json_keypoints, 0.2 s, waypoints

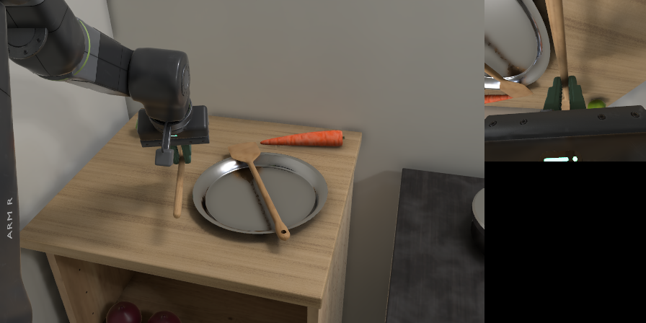R 571 -385 893, 41 -19 -89, 42 91 0, 10. Camera -189 -140 1400, 75 -36 -55, -46 -89 -5
{"arm": {"points": [522.2, -362.5, 999.8, 565.1, -398.7, 892.7, 577.8, -371.7, 892.8]}}

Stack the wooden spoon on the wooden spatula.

{"arm": {"points": [485.8, -412.4, 999.8, 534.3, -438.3, 892.6, 540.2, -419.2, 892.5]}}
